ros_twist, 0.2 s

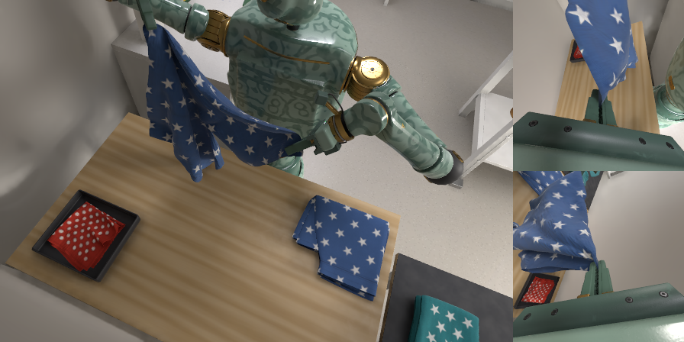R 361 -223 662, 61 60 -51, 28 43 86, 3. L 370 122 434, 27 -68 -68, -88 10 -46, 3. Base. Camera 828 185 1090, -48 -15 -86, -39 92 5

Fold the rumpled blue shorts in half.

right_twist: {linear: {x: 0.004, y: -0.041, z: -0.046}, angular: {x: 0.04, y: 0.11, z: -0.44}}
right_gripper: {position: 0.003}
left_twist: {linear: {x: -0.002, y: 0.077, z: 0.152}, angular: {x: 0.29, y: -0.42, z: 0.23}}
left_gripper: {position: 0.000}
cmd_vel: {linear: {x: 0.000, y: 0.000}, angular: {z: 0.00}}
